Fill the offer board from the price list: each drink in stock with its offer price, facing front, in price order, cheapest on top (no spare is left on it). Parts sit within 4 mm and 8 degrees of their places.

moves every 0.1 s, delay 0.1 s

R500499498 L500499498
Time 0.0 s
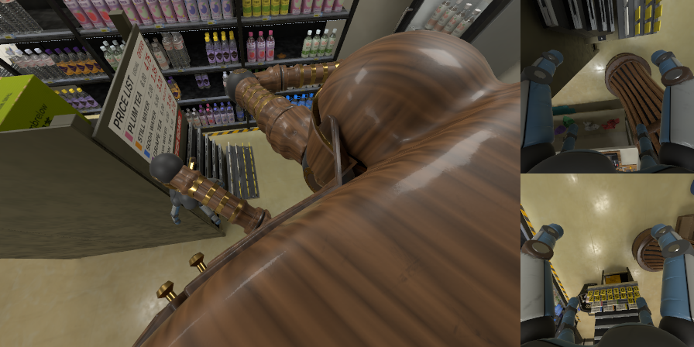C562 R587663401500600500429500429195t500390679i609500679m500609679r391500679e485596380 L439670306500600500571500571196t500610679i610500679m500390679r390500679e523627251 E455563

B500499501
B498497502
B497494504
B495491505
B494487507
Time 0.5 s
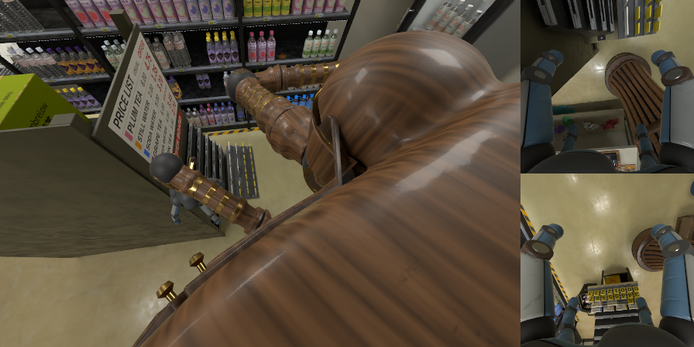C562 R587663401500600500429500429195t500390679i609500679m500609679r391500679e486596380 L440670306500600500571500571196t500610679i610500679m500390679r390500679e523627251 E455563

B492484510
B491482512
B490479513
B488476515
B487473517
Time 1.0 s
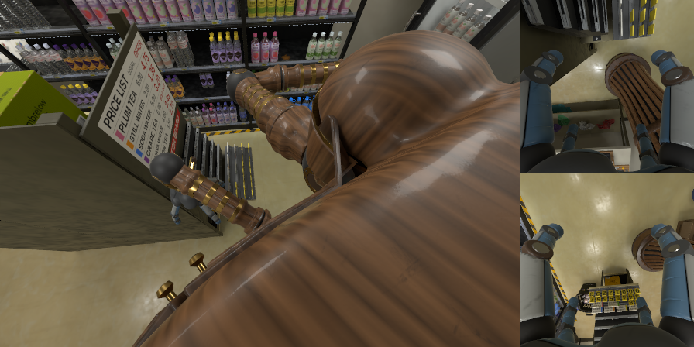C562 R587663401500600500429500429195t500390679i609500679m500609679r391500679e485596380 L439669306500600500571500571196t500610679i610500679m500390679r390500679e522627251 E455563

B486470518
B484468520
B483465522
B482463523
B481460524
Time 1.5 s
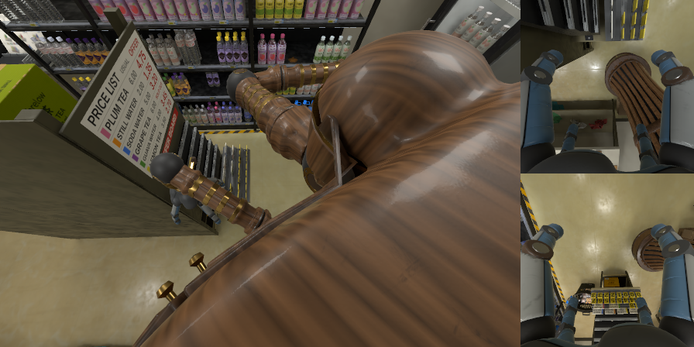C562 R587663401500600500429500429195t500390679i609500679m500609679r391500679e485596381 L439669306500600500571500571196t500610679i610500679m500390679r390500679e523627251 E455563

B480458525
B479456527
B478455528
B478453529
B477451530
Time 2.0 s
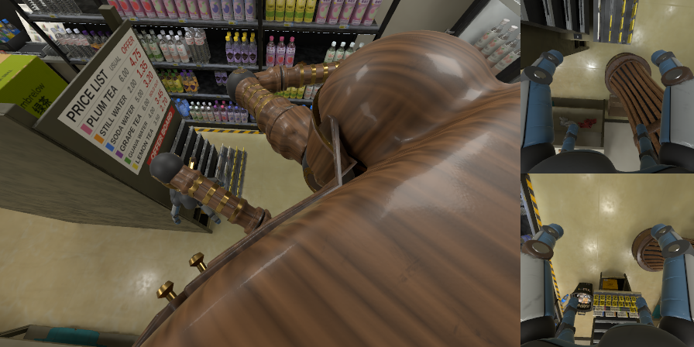C562 R587663401500600500429500429195t500390679i609500679m500609679r391500679e484596380 L439670306500600500571500571196t500610679i610500679m500390679r390500679e521627250 E455563

B476449532
L500500499 B476448532
B476447532
B475447533
B474446534
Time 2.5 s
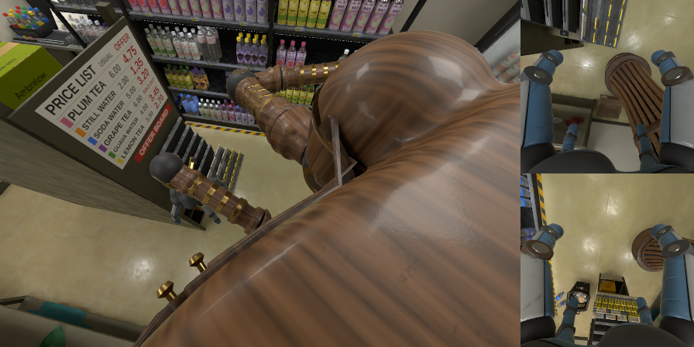C562 R587663401500600500429500429195t500390679i609500679m500609679r391500679e484596380 L439670306500600500571500571196t500610679i610500679m500390679r390500679e520627250 E455563

B474445534
B474444534
B474444534
B474444535
B474444535
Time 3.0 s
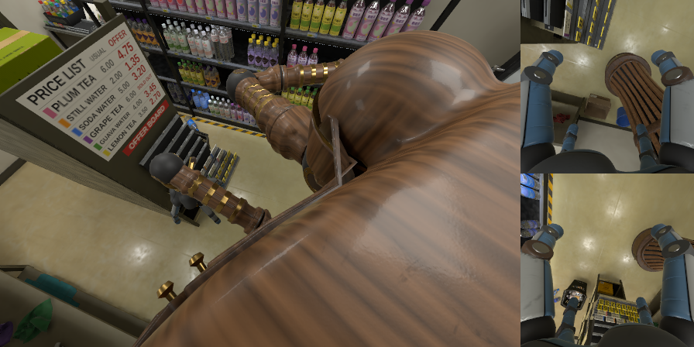C562 R587663401500600500429500429195t500390679i609500679m500609679r391500679e484596380 L439670306500600500571500571196t500610679i610500679m500390679r390500679e520627250 E455563

B474445534
B474445533
B475446533
B475446533
B475448533
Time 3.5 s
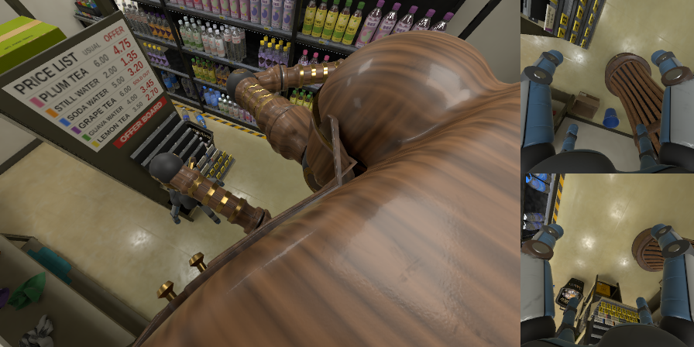C562 R587663401500600500429500429195t500390679i609500679m500609679r391500679e485596380 L439670306500600500571500571196t500610679i610500679m500390679r390500679e523627251 E455563

B476449532
B477450531
B477451530
B477453529
B478455528
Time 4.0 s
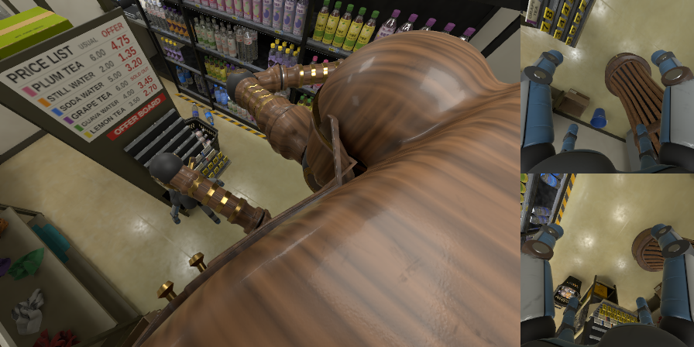C562 R587663401500600500429500429195t500390679i609500679m500609679r391500679e484596379 L439670306500600500571500571196t500610679i610500679m500390679r390500679e520627250 E455563

B480457527
B481459525
B481461524
B482464523
B484466521
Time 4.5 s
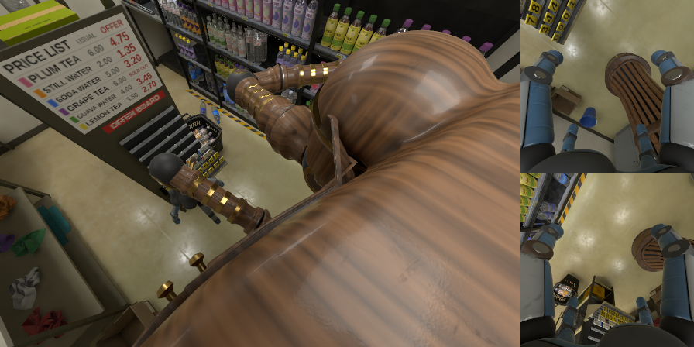C563 R587663401500600500429500429195t500390679i609500679m500609679r391500679e484596379 L439670306500600500571500571196t500610679i610500679m500390679r390500679e521627250 E455563

B485468519
B486471518
B487474516
B489477514
B490480513
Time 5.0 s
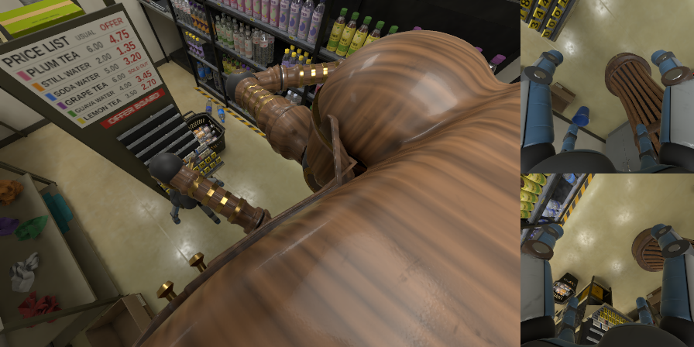C563 R587663401500600500429500429195t500390679i609500679m500609679r391500679e484596380 L439670306500600500571500571196t500610679i610500679m500390679r390500679e521627250 E455563

B491483511
B493485509
B494488507
B496492505
B497495503
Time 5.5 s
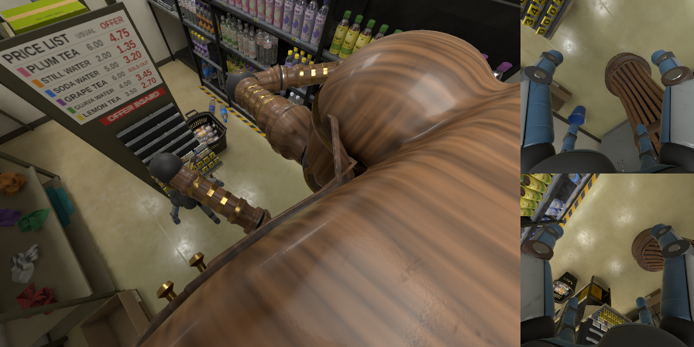C563 R587663401500600500429500429195t500390679i609500679m500609679r391500679e484596380 L439670306500600500571500571196t500610679i610500679m500390679r390500679e522627251 E455563

hold
hold
hold
hold
hold
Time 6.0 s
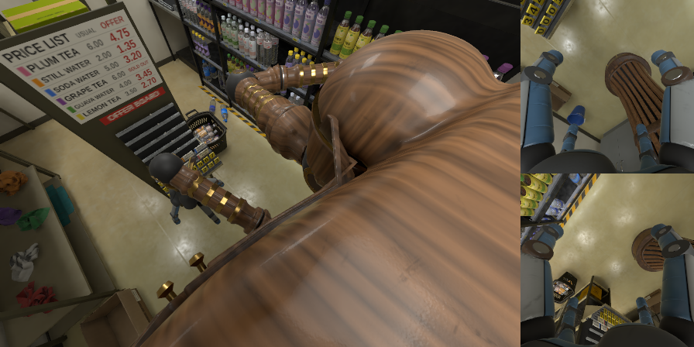C562 R587663401500600500429500429195t500390679i609500679m500609679r391500679e485596380 L439670306500600500571500571196t500610679i610500679m500390679r390500679e523627251 E455563

hold
R494499492t500505500i495500500m500495500r505500500 L494503493
R487499485t500510500i490500500m500490500r510500500 L486507487
R483498482t500511500i489500500m500489500r511500500 L478511481
R483498481t500509500i489500500m500489500r511500500 L472514476
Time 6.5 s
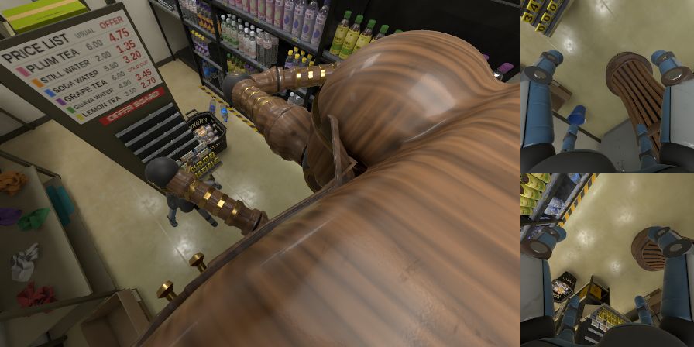C563 R582663396500600500429500429181t500400679i600500679m500600679r400500679e480596377 L434673302500600500571500571196t500610679i610500679m500390679r390500679e520630251 E455563

R483499481t500507500i489500500m500489500r511500500 L467517471e491501511
R484500482t500505500i489500500m500489500r511500500 L465519470e489500514
R484500483t500506500i489500500m500489500r511500500 L464520469
R484499482t500506500i489500500m500489500r511500500 L463520468e477516507
R484499481t500508500i489500500m500489500r511500500 L463520468e480505517
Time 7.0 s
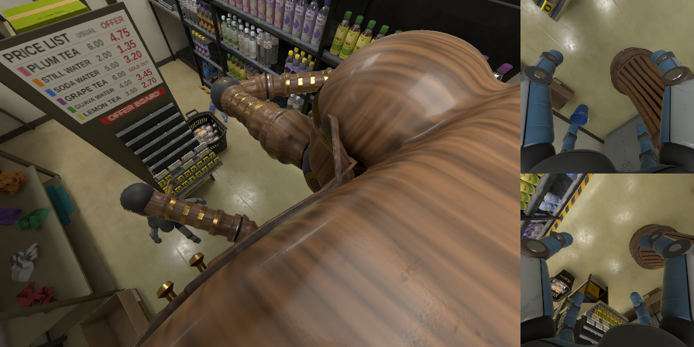C562 R575663388500600500429500429157t500409679i585500679m500585679r415500679e473597372 L417682288501600500571500571196t500610679i610500679m500390679r390500679e514633255 E455563

R483499481t500508500i489500500m500489500r511500500 L463520468e478504518
R483499482t500509500i489500500m500489500r511500500 L463520468e472513510
R484499482t500509500i489500500m500489500r511500500 L462520468e468519503
R484499481t500509500i488500500m500488500r512500500 L463520468e467520501
R484499481t500509500i488500500m500488500r512500500 L463520467
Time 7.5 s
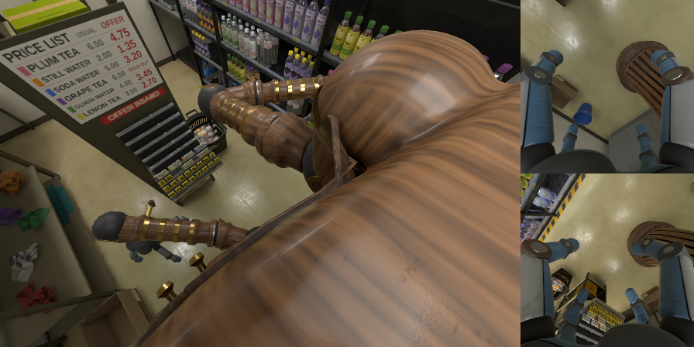C562 R565663378500600500429500429124t500424679i567500679m500567679r433500679e462598363 L395695270501600500571500571196t500610679i610500679m500390679r390500679e496642261 E455563

R484499482t500509500i488500500m500488500r512500500 L463520468
R484499482t500511500i487500500m500487500r513500500 L463520468
R484499482t500512500i487500500m500487500r513500500 L463520468
R483499482t500512500i487500500m500487500r513500500 L464519469
R483499482t500513500i487500500m500487500r513500500 L468517472e468523477
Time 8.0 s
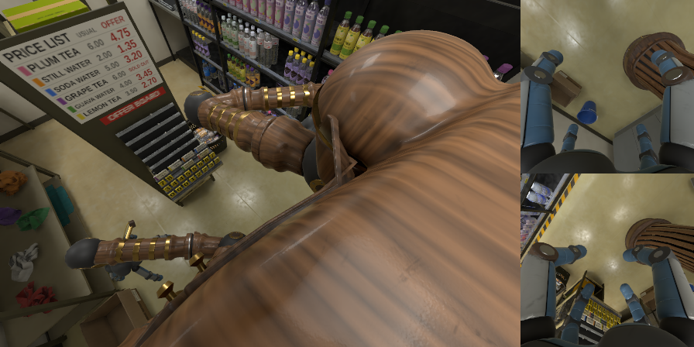C562 R557663370500600500429500429092t500439679i550500679m500550679r450500679e455597357 L377705255501600499571500571196t500610679i610500679m500390679r390500679e480651259 E455563

R484499481t500513500i487500500m500487500r513500500 L473515476e472527464
R485499482t500513499i494500499m500494499r506500499 L480511482e478524463
R487499485t500513499i495500499m500495499r505500499 L487507487e484517470
R493500491t500502499i496500498m500496498r504500498 L494503493e492509483
R498500496t500506497i485500495m500485495r515500495 Le497503494
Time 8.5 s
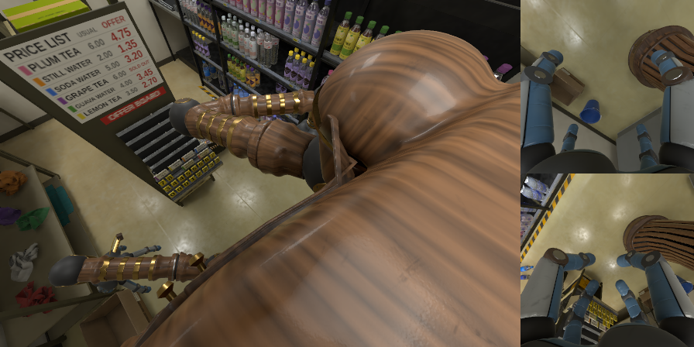C562 R549663362500600500429500429058t500459678i537500678m500537678r463500678e447596347 L365711245501600499571500571196t500610679i610500679m500390679r390500679e467663243 E455563

Rt500503500i499500500m500499500r501500500
Rt500502501
Rt500501502i507500503m500507503r493500503
Ri502500501m500502501r498500501
Rt500507497i490500496m500489496r510500496
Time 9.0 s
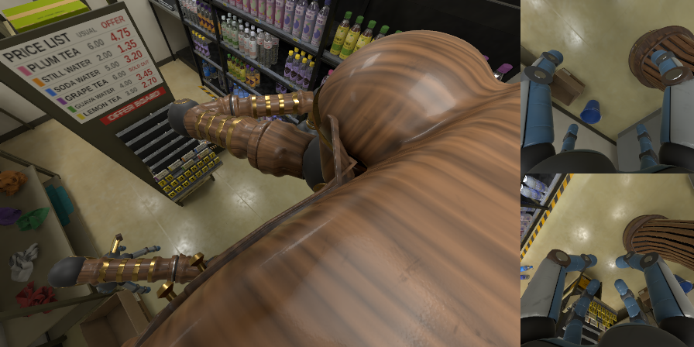C562 R549663362500600500429500429054t500461679i535500678m500535679r465500678e447596346 L365711245500600500571500571196t500610679i610500679m500390679r390500679e466663242 E455563

R501498497t500502500i501500500m500501500r499500500 L500499497
Rt500501501
hold
hold
hold
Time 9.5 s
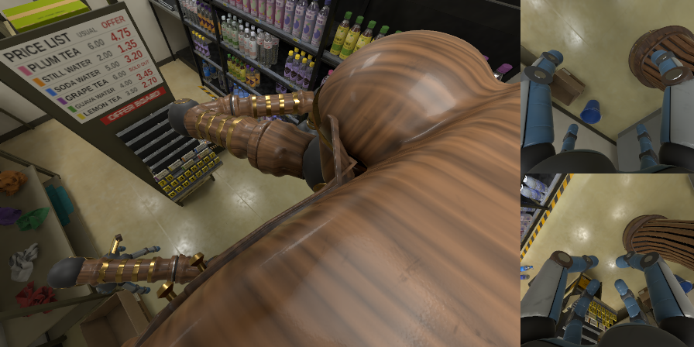C562 R549662361500600500429500429052t500464679i536500678m500535678r465500678e447596347 L365711245500600500571500571196t500610679i610500679m500390679r390500679e466664242 E455563

R500501499 L501502499
R500507499e498506498 L501507499e499508500
R500515498e498515498 L501515499e498517500
R500521498e498521498 L500522499e498522499
R500525499e499522497 L500526499e499521499
R501524499e499521498 L500523498e499520499
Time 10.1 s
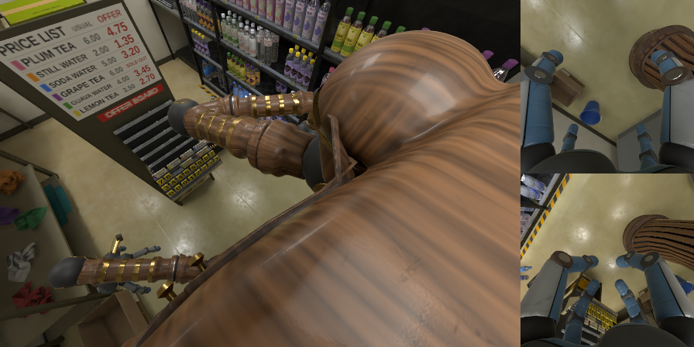C562 R549663362500600500429500429052t500464679i536500678m500536678r464500678e447597346 L365712245500600500571500571196t500610679i610500679m500390679r390500679e467665242 E455563

R501521498e499520498 L501521498e499520500
R501518498e498519498 L501519499e498521500
R500519498e498520498 L501519499e498521500
R500520499e498520498 L500520499e498521499
R500518499e499519499 L500519499e498521499
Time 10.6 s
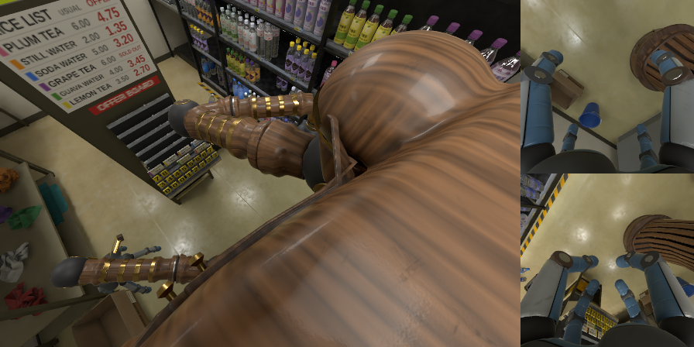C562 R549664361500600500429500429052t500464679i536500678m500536678r464500678e447596346 L365713245500600500571500571196t500610679i610500679m500390679r390500679e467663242 E455563

R500513499e498516500 L500513499e497521500
L501505498
hold
L500500499
hold
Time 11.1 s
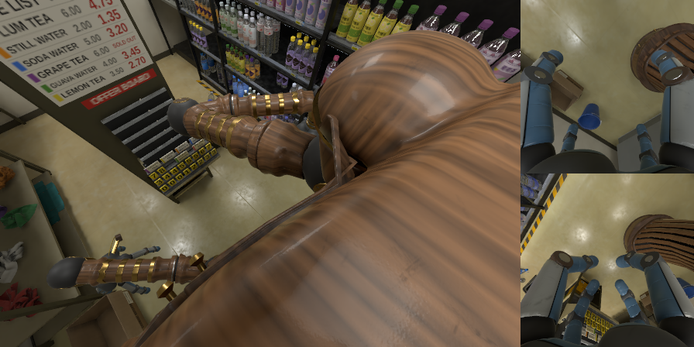C562 R549662361500600500429500429052t500464679i536500678m500536678r464500678e447595346 L365711245500600500571500571196t500610679i610500679m500390679r390500679e467663242 E455563

hold
E502499
E518492
E547479
E582464
E610452
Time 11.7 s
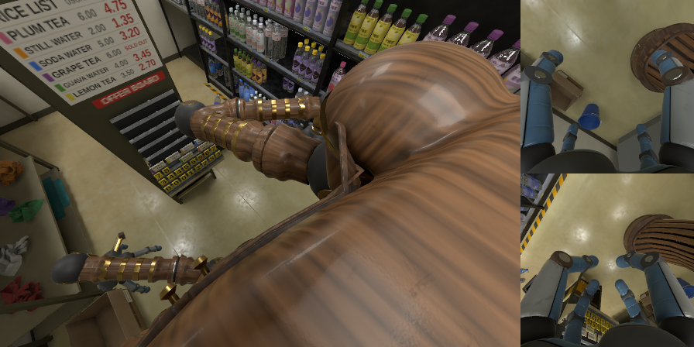C561 R557663357500600500425500434052t500464679i536500678m500536678r464500678e454596349 L366712254500600500575500566196t500610679i610500679m500390679r390500679e467664244 E459561

E624446
E620447
E599456
E564471
hold
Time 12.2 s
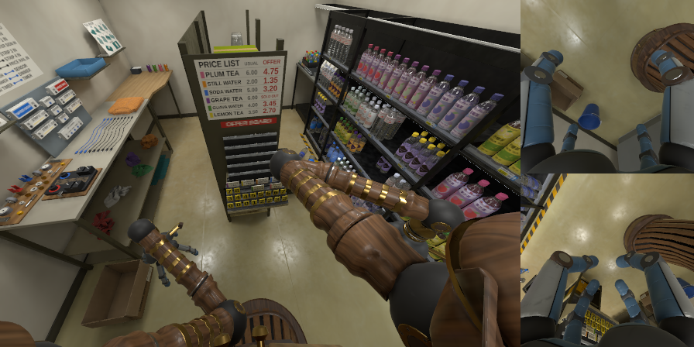C544 R619668294500600500400500492052t500464679i536500678m500536678r464500678e532601349 L404717326500600500600500507196t500610679i610500679m500390679r390500679e479669258 E496545

hold
hold
hold
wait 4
R500499498
hold
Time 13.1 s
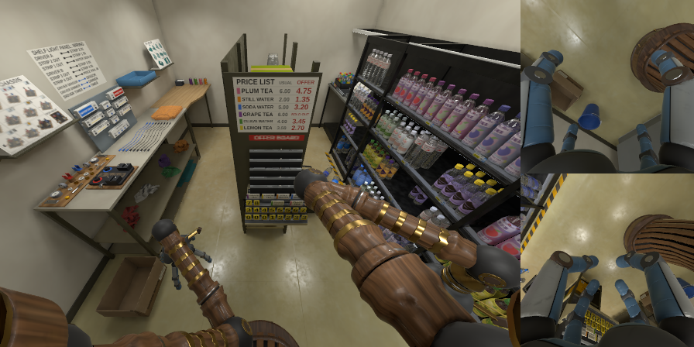C543 R623669285500600500400500500052t500464679i536500678m500536678r464500678e541601346 L411717332500600500600500500196t500610679i610500679m500390679r390500679e481670259 E500543

R500499498
R500499497
R501499497499500499500e496506497
R501499497e494509496
R501499497499500499500
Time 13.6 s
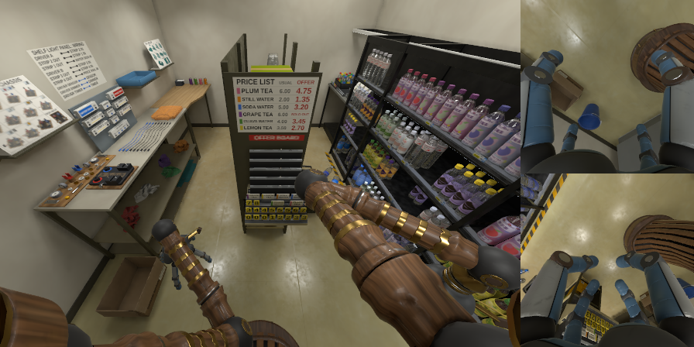C543 R624668284500600499400500500052t500464679i536500678m500536678r464500678e541602346 L411717332500600500600500500196t500610679i610500679m500390679r390500679e481670259 E500543

R501499496499500499500
R502499495499500499500e496506498
R502499495499500499500e497509496
R502499496499500499500e497509496
R503498495498500499500e496509496
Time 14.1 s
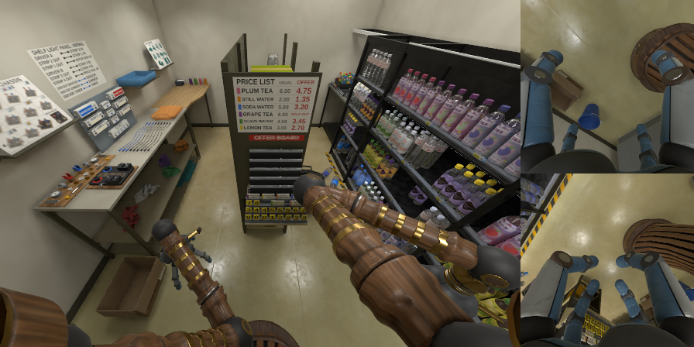C543 R625668283502600497400502500052t500464679i536500678m500536678r464500678e540607344 L411717332500600500600500500196t500610679i610500679m500390679r390500679e481670259 E500543

R503498494498500499500e497509496
R503498495498500498500e497509494
R504498495e496512495
R504498494498500498500e497512494
R504498493498500498500e496512494
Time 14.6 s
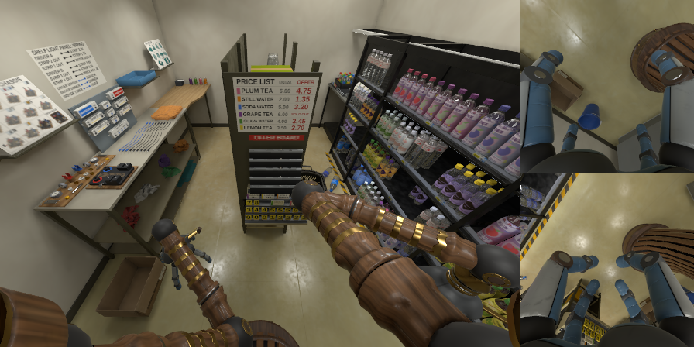C543 R627667281505600493400505500052t500464679i536500678m500536678r464500678e539612342 L411717332500600500600500500196t500610679i610500679m500390679r390500679e481670259 E500543

R504497493498500498500e496513493
R504497494498500498500e496513492
R505497494498499498500e496514493
R505497493497499498500e497515492
R505497493497500497500e496515491
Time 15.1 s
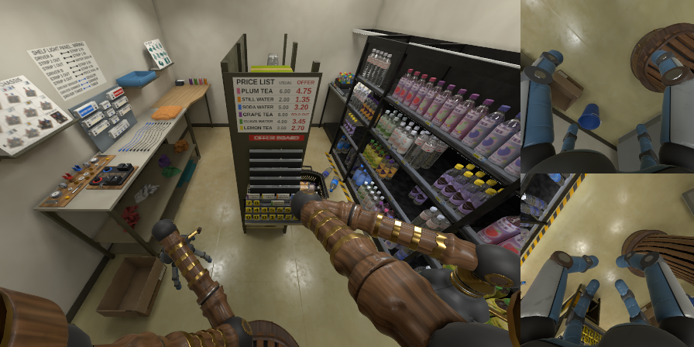C543 R630666278508599489400508499052t500464679i536500678m500536678r464500678e539619338 L411717332500600500600500500196t500610679i610500679m500390679r390500679e481670259 E500543

R505496494498500497500e496516490
R505496493497500497500e498516488
R505496492497500497500e498516488
R506496493497499497500e498517488
R506495494497499497500e499517487
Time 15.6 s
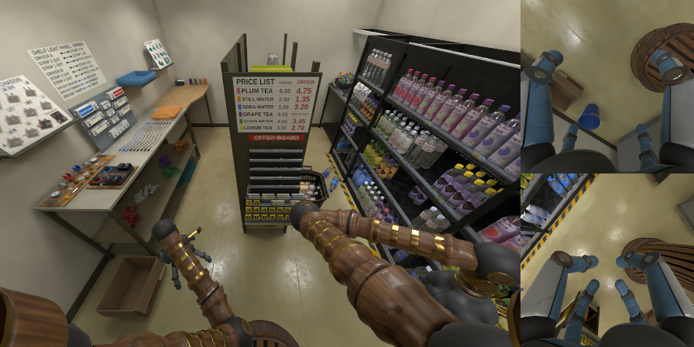C543 R634664274514598483401514498052t500464679i536500678m500536678r464500678e538630332 L411717332500600500600500500196t500610679i610500679m500390679r390500679e481670259 E500543

R506495494497499497500e499518486
R506495493497499497500e499518486
R506494493497499497500e499518485
R506494494497499497500e500518485
R506494494496499496500e500518483
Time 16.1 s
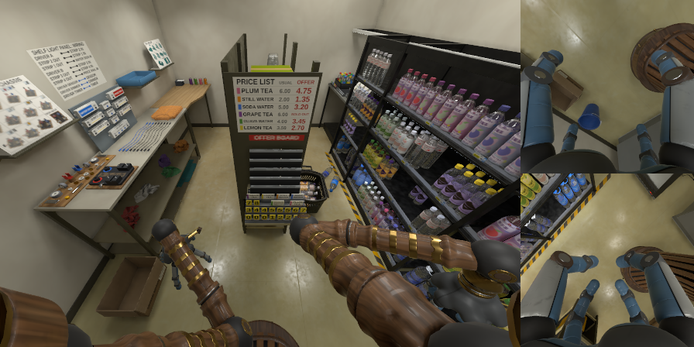C543 R638661271520595477402519495052t500464679i536500678m500536678r464500678e539640324 L411717332500600500600500500196t500610679i610500679m500390679r390500679e481670259 E500543

R506494494496499496500e500519482
R506493494497499496500e501519482
R506493494497499496500e502518481
R506493495496499496500e502518480
R506493495496499496500e503518479
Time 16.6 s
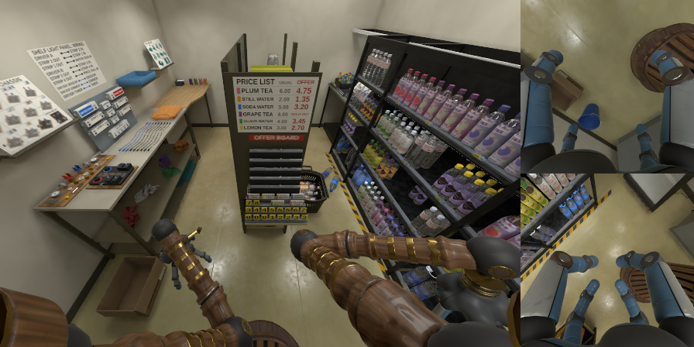C542 R642658268527592471404526492052t500464679i536500678m500536678r464500678e540650314 L411717332500600500600500500196t500610679i610500679m500390679r390500679e481670259 E500543

R506493496496498496500e504518478
R506493496496498496500e505518478
R505493496496498496500e506517477
R505492496496498496500e506517476
R505492496496498496500e507516475
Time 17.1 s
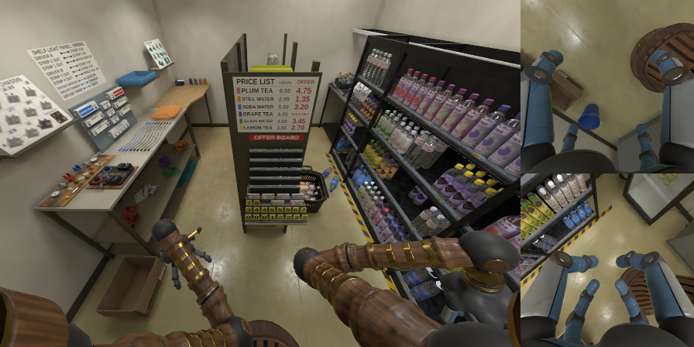C542 R645654266535587465406532486052t500464679i536500678m500536678r464500678e543660301 L411717332500600500600500500196t500610679i610500679m500390679r390500679e481670259 E500543

R505492496496498496500e508516475
R506492497496498496500e508516475
R505492498496498495500e509514473
R505492498496497495500e509514473
R505491499496497496500e511514474
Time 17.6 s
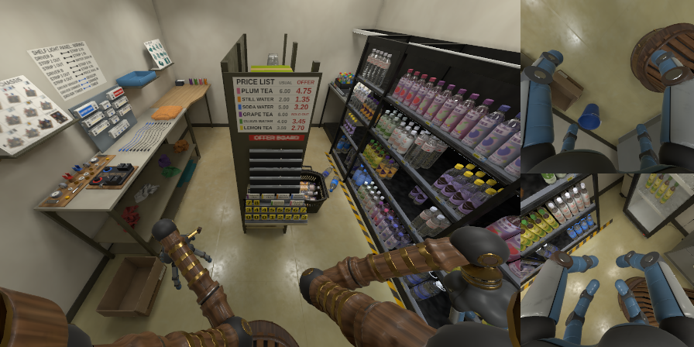C542 R649649265543580459410538480052t500464679i536500678m500536678r464500678e547669287 L411717332500600500600500500196t500610679i610500679m500390679r390500679e481670259 E500543

R505491500495496496500e513512473
R505491503495495496500e512511471
R505491506495493495500e513510471
R506490509494491496500e514510472
R506490515492488496500e516508473
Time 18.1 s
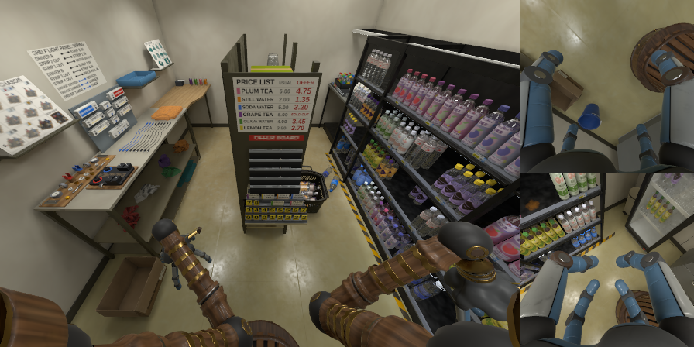C542 R652644268554572457416543466052t500464679i536500678m500536678r464500678e555675271 L411717333500600500600500500196t500610679i610500679m500390679r390500679e481670259 E500543

R506490522491484497500e515507474
R504492529490481498500e512505478
R501494532490480499500e510503483
R499496534489480500500e508503485
R496498534489479500500e506502486
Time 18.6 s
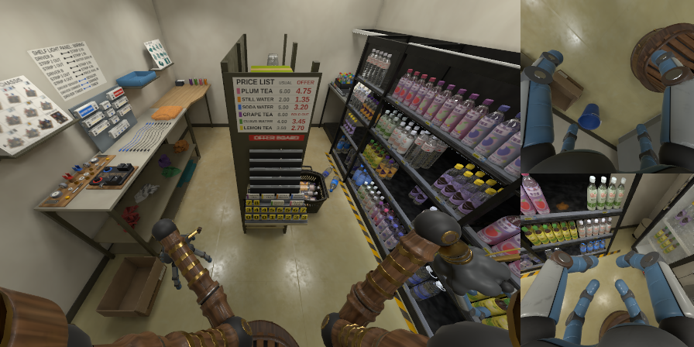C542 R655640281568563463431538438052t500464679i536500678m500536678r464500678e560677262 L411717333500600500600500500196t500610679i610500679m500390679r390500679e481670259 E500543

R493500534489479500500e505502486
R491502534488479500500e505502486
R488504534488479500500
R485507534487479501500
R482511534486478502500
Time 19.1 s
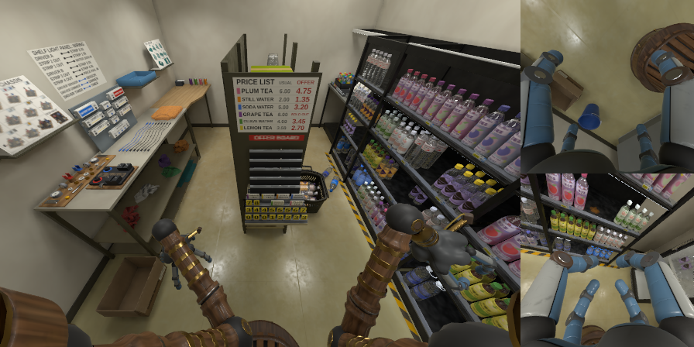C542 R652641301580556478461519410052t500464679i536500678m500536678r464500678e563678254 L411717333500600500600500500196t500610679i610500679m500390679r390500679e481670259 E500543

R478516535486476503500
R474523535485473505500e501501481
R470531536484470508500e499501480
R459545541480463512500e497501476
R453549536481462514500e497501477
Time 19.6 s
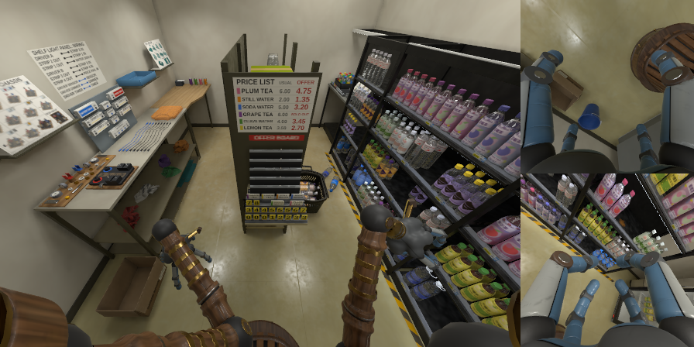C542 R638654324580560503513487402052t500464679i536500679m500536679r464500678e564679242 L411717332500600500600500500196t500610679i610500679m500390679r390500679e481670259 E500543

R451547528483464515500e496500480
R448544524485464515500e495500483
R443541522486462515500e494500486
R439536521487461513500e492500490
R440529521489461511500e491499495
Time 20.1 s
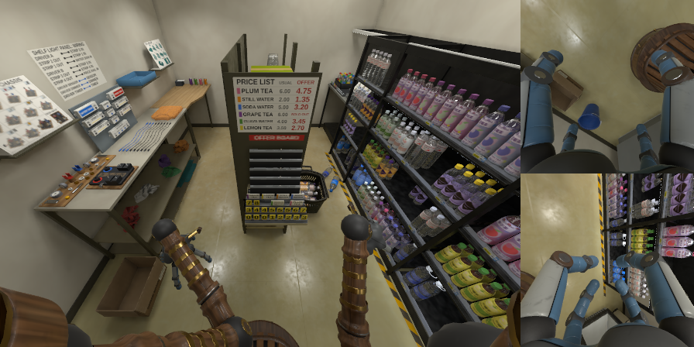C542 R612678338555580525571472435052t500464679i536500679m500536679r464500678e562679234 L411717333500600500600500500196t500610679i610500679m500390679r390500679e481670259 E500543

R444520522492462508500e491500501
R449511523495464504500e492501505
R454505524497465501500e493501509
R458500525498466499500e494500512 L500499499
R461497525499467497500e495500514
